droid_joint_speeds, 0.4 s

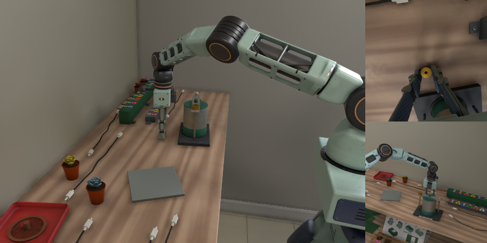R joints 6 69 -41 59 43 66 121, 622 -271 876, 0 1 -100, 25 -97 -1, 27. Torso joints 395. Base. Camera 267 733 1391, 24 -88 -40, -96 -28 3

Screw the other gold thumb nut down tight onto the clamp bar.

[0.02, -0.27, -0.06, 0.04, -0.12, 0.22, -0.59, 0.87, 0.001, 0.000, 0.000, 0.000]
